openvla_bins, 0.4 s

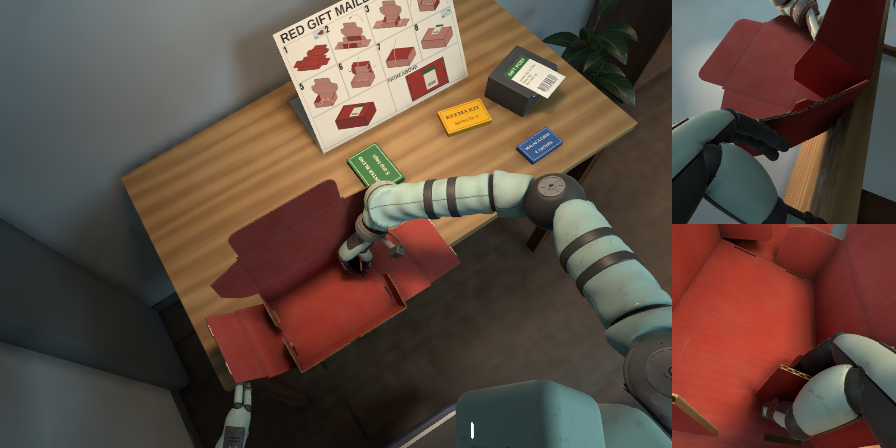R 54 98 1077, 29 58 76, -95 23 19, 0, tips 14 34 103, 17 43 102, 3 44 102. L -184 335 960, -18 -25 95, -21 95 21, 65, tips 12 -1 105, 18 -78 106, 3 -80 106. Base. Camera 1811, -12 -42 -90

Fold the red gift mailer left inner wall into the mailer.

128 128 128 128 128 128 0 128 128 128 128 128 128 128 128 128 161 97 114 155 207 87 249 128 132 128 128 124 128 128 124 127 128 128 128
